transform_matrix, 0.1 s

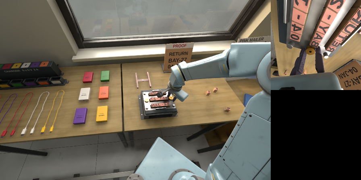R 383 282 84, 0 1 -100, 17 99 1, 26. Base. Camera -4 229 629, 45 35 -82, 62 -78 0
matrix: -0.985 0.172 0.004 0.383 0.172 0.985 0.008 0.282 -0.003 0.009 -1.000 0.084; gripper: 0.026
base: 0.000 0.000 0.000

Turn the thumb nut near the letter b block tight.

matrix: -0.999 0.039 0.004 0.381 0.039 0.999 0.008 0.282 -0.003 0.008 -1.000 0.084; gripper: 0.019
